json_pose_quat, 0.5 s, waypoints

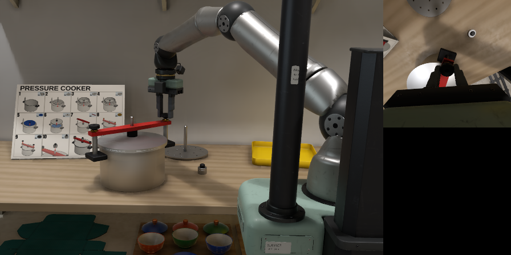R 562 423 210, 0 0 -100, -46 -89 0, 30. Base. Camera -830 323 498, 97 1 -23, 1 -100 2
{"arm": {"position": [0.562, 0.423, 0.210], "rotation": [0.000, -0.972, 0.236, 0.002], "gripper": 0.030}, "base": [0.000, 0.000, 0.000]}

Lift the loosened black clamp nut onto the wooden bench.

{"arm": {"position": [0.563, 0.423, 0.210], "rotation": [0.000, -0.943, -0.332, 0.001], "gripper": 0.022}}
